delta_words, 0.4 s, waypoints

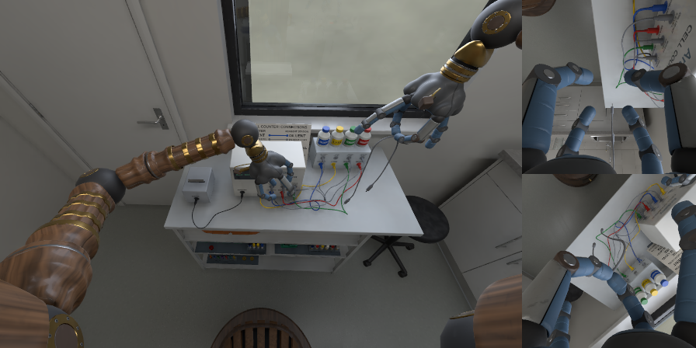R 389 398 468, -21 98 1, 3 0 100, 0, tips 0 -7 164, 116 0 177, 0 10 164, -116 0 177. L 74 648 471, 43 90 -3, -60 31 74, 69, tips 0 44 179, 45 0 179, 0 -45 179, -44 0 179. Base. Head 0 50. Camera 1753, 0 77 64, 100 0 0

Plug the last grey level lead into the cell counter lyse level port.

R left 2 up 2 tipright 1 open 1t500506495i500500500m500491493r500500500 L right 90 down 30 ccw 1 tipright 2 close 16t500495499i494500499m500507498r507500498 B500500500
